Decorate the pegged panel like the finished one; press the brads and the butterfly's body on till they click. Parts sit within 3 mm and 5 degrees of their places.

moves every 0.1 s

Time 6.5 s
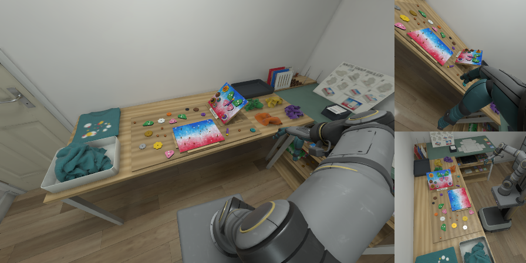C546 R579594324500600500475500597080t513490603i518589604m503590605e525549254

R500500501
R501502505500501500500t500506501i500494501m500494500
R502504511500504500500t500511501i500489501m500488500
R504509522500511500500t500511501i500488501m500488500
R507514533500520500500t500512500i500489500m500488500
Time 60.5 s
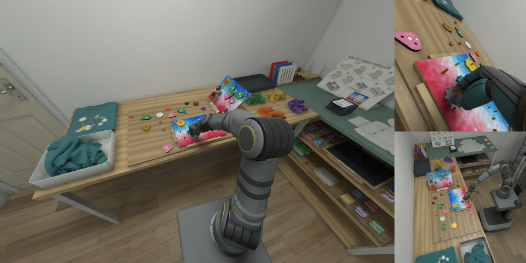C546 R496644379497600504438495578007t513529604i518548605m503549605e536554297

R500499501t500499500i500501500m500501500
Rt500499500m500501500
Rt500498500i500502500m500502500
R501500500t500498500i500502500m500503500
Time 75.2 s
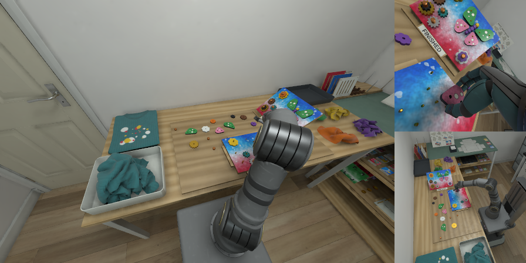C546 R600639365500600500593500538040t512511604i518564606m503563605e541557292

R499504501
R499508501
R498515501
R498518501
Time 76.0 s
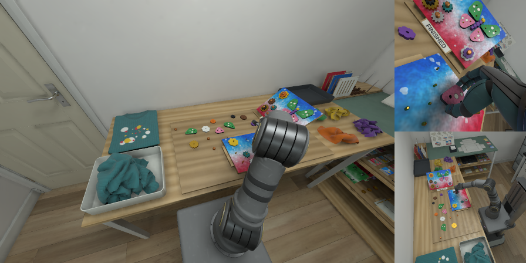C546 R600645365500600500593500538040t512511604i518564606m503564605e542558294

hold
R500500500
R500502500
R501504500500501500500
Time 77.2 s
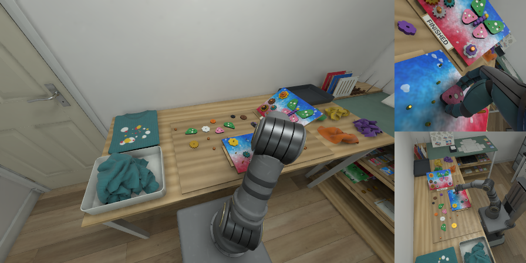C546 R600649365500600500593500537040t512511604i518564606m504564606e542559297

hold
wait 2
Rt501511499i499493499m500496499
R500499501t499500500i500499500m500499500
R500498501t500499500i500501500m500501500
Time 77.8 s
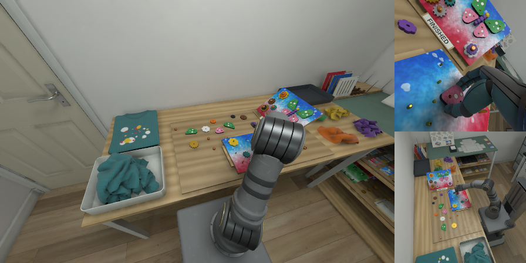C546 R600650365500600500593500537041t513510605i518564606m504564606e542559297

R500495501t500499500i500502500m500502500
R499489501t500499500i500502500m500503500
R496482504500498500500t500498500i500503500m500503500
R487478513500491500500t500494500i500508500m500509500
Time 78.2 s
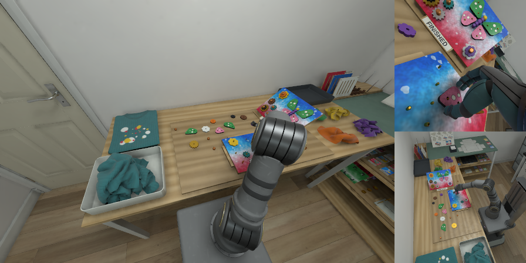C546 R599647365500600500593500537046t513508605i518567606m504567606e542559295

R477477524500484500500t500496500
R467484534500477500500t500498500m500505500
R460492540500474500500
R457500544500473501500
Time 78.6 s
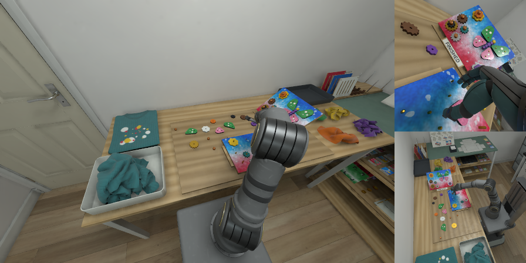C546 R590641375500600500582500558057t513504605i518574606m504574606e541558294

R456503545500475501500
R457505545500476500500
R456506544500478500500
R456506544500479500500
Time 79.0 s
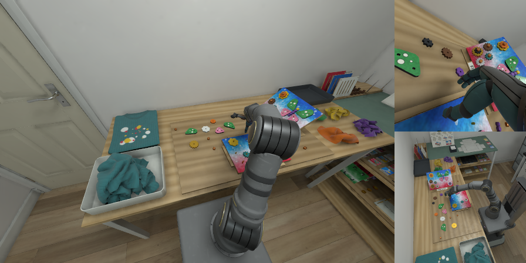C546 R575642391500600500561500579057t513504605i518574606m504574606e542561300

R457506544500481501500
R459507542501482501500
R462509539501485500500
R471511529501489500500
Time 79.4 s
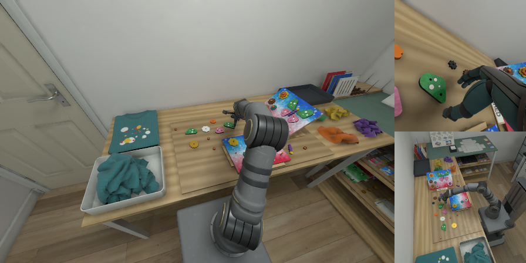C546 R560645406500600500543500590057t513504605i518574606m504574606e543567309

R481512519
R491508510500497500500
R497504504
hold
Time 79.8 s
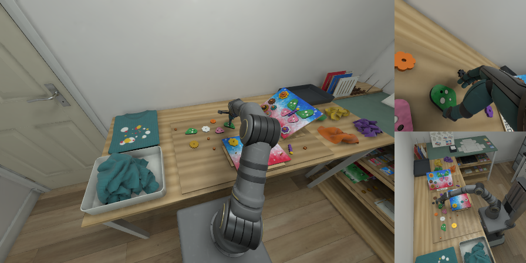C546 R556648411500600500537500593057t513504605i518574606m504574606e542571313

hold
R500500500
hold
R500504499501500500500
R501508499
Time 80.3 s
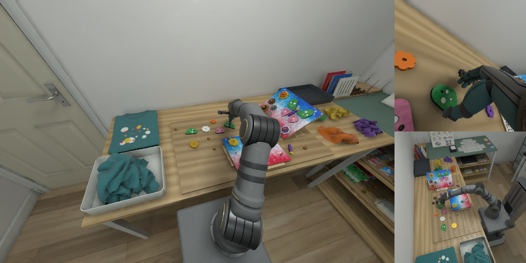C546 R555649411500600500537500593057t513504605i518574606m504574606e542571313

R501512499501500500500
R500513499e502503503
R500512500501500500500
R500510500
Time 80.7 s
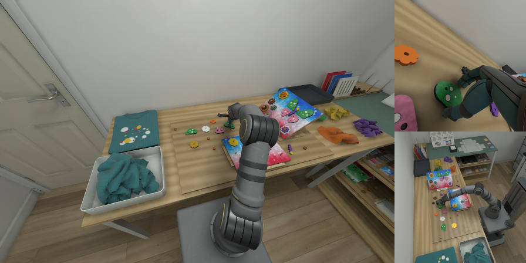C546 R556653410500600501537499593057t513504605i518574606m504574606e543572314

R500508500
hold
hold
R500501500
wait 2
Rt500505500i500496500m500495500
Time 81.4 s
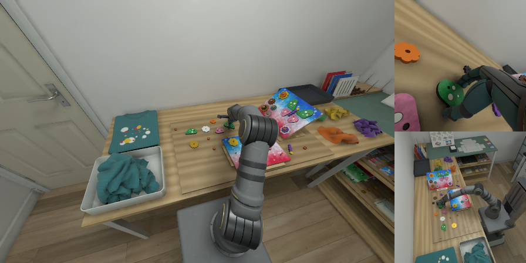C546 R555655410500600501537499593057t513504605i518574606m504574606e542572315

hold
Rt500505500m500495500
Rt500505500i500496500m500495500
Ri500496500m500495500
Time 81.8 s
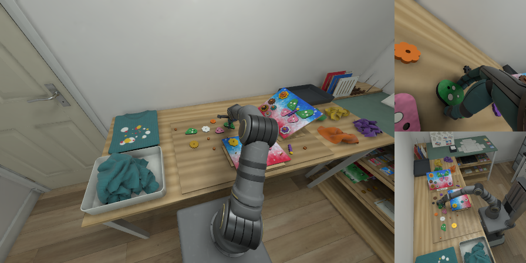C546 R555654410500600501537499593048t513508605i518569606m504568606e542572315

Rt500505500i500496500m500495500
Rt500501500i500495500m500497500
Rt500499500i500495500m500500499
Rt500504500i500498499m500498499
Rt501513499i500494499m500496499
Rt501520497i500490498m500494499
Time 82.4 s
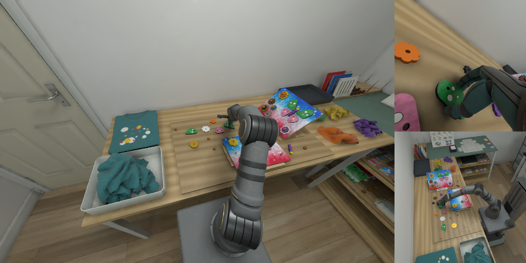C546 R555655410500600501537499593044t513508605i518565605m503566605e542572315

Rt501521497i499489498m500494499
R501497500t501521497i499488498m500493499
R501491500i499487498m500492499
R504480498500504500500
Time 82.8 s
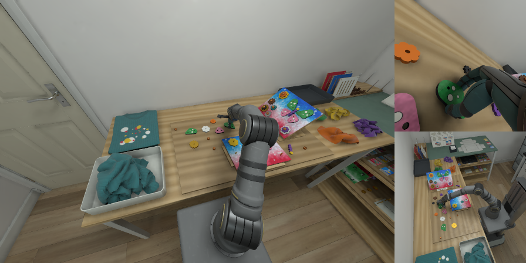C546 R556654410500600501537499593042t512510604i518565605m503565605e543572314

R508469494500510500500
R515467490500519500500
R521474485499528500500
R526484481499534501500
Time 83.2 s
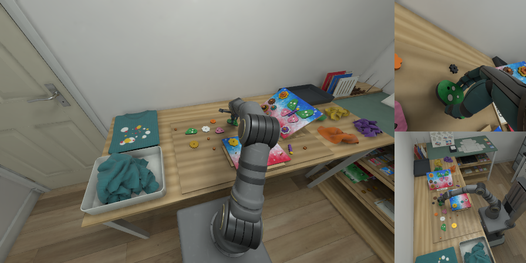C546 R560644407500600501554499584042t512510604i518565605m503565605e540568311

R529492479499537500500
R532497477500538500500
R534499476500538500500
R535501474500538500500e500504505
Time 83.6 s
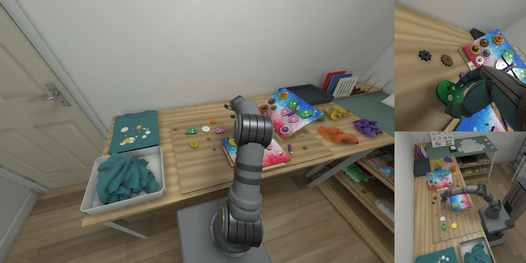C546 R570642399499600500585500552042t512510604i518565605m503565606e536567311

R537502473499539500500
R540502471499539499500
R542501469499538499500
R544500468500537499500
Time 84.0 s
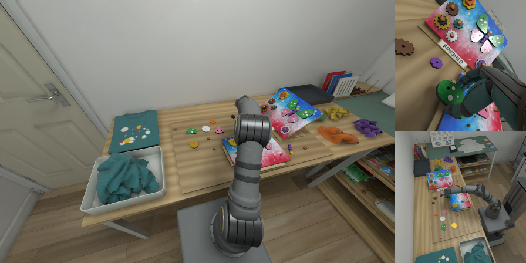C546 R584643389500600500600500508042t512510604i518565605m503565606e537570313

R545501467500536500500
R540503470500530500500
R530507478500521500500
R518507487500512500500
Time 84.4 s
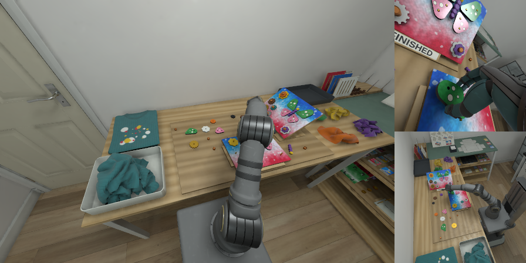C546 R596643380500600501596501474042t512510604i518565605m503565606e541572315

R508505494
R503502498
hold
hold
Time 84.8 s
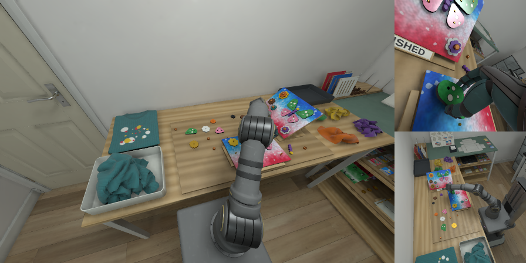C546 R600645377500600501594501467042t512510604i518565605m503565606e542573316

hold
R500501500499500500500
R501502501499501500500
R501504502
R501505502
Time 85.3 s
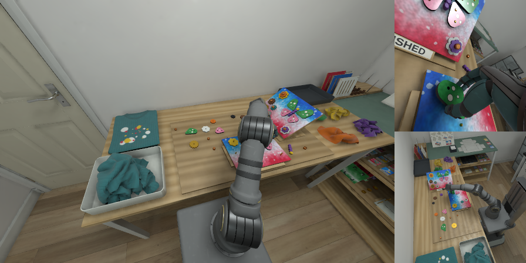C546 R600646377500600500594500466042t512510604i518565605m503565606e542574317

R500505501
R500505500
R500506500
R500506500
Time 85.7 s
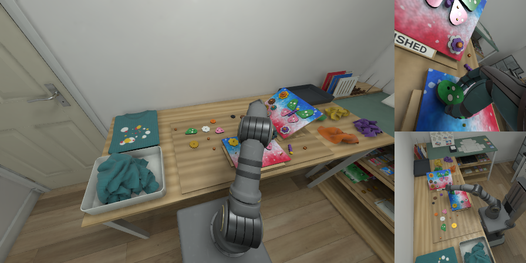C546 R600648378500600500594500466042t512510604i518565605m503565606e542575317

R500506500
R500505500
R500504500
hold
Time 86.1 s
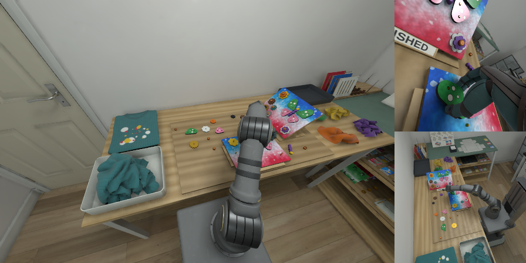C546 R600650378500600500594500466042t512510604i518565605m503565605e542576318

hold
R500500500t501516498i499490498m501494498
R500499500t500505500i500497500m500498500
R500498500t500499500i500501500m500501500
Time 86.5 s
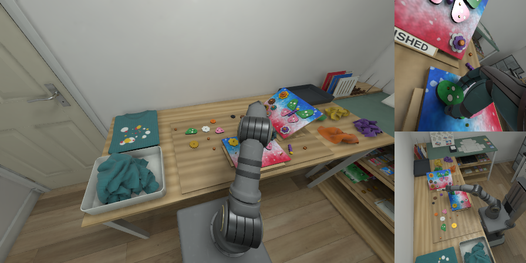C546 R600650378500600500594500466043t512509605i518565606m503565606e542576318

R500496500t500499500m500501500
R498489501t500499500i500502500m500502500
R494481502500498500500t500498500i500502500m500502500
R483477505500489500500t500495500i500507500m500507500
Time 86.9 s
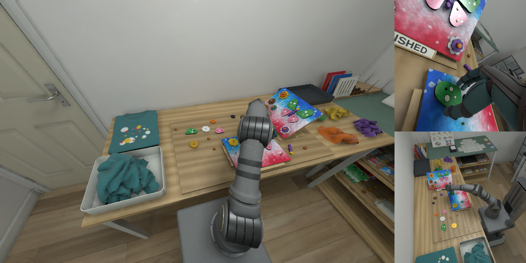C546 R599646378500600500595500468048t512507605i518568606m503568606e542575317

R471478508500479500500t500496500i500507500m500507500
R458484511500469500500t500498500
R449491513500464500500
R443496515500461500500m501501500
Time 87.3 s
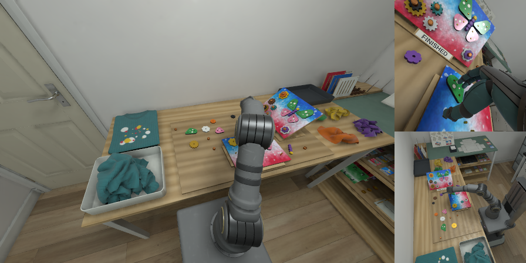C546 R585641382500600500600500503057t512504605i518574606m503574606e536567310

R440500516500461500500
R438502517500462500500
R437503517500463500500
R436504517500464501500
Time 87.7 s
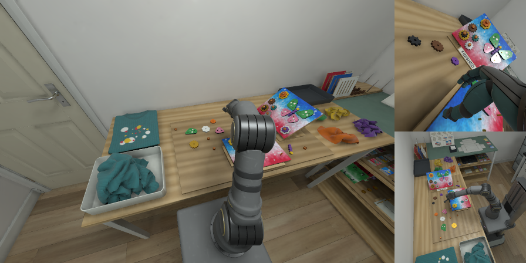C546 R563641388501600500588500547057t512504605i518574606m504574606e532562303

R436504517500466501500e496496493
R436504517500468501500
R436504517500470500500
R436504518500471501500
